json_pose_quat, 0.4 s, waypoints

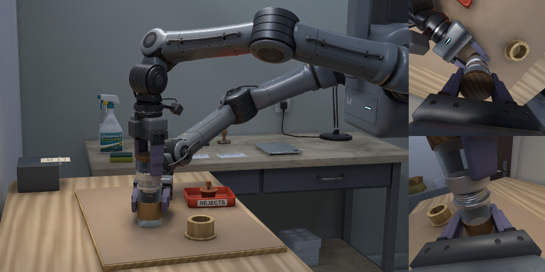R 623 87 1113, 14 98 -18, 99 -14 0, 60. L 623 83 1203, 0 0 -100, -47 88 0, 60. Base. Camera 660 1487 1544, -12 -98 -19, -99 12 1
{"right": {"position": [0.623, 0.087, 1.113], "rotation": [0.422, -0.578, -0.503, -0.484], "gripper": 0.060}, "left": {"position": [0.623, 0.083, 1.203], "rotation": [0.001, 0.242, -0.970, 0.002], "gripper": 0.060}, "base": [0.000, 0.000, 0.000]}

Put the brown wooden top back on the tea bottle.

{"right": {"rotation": [0.421, -0.578, -0.505, -0.484], "gripper": 0.050}, "left": {"position": [0.623, 0.082, 1.202], "rotation": [0.001, 0.233, -0.973, 0.002], "gripper": 0.050}}
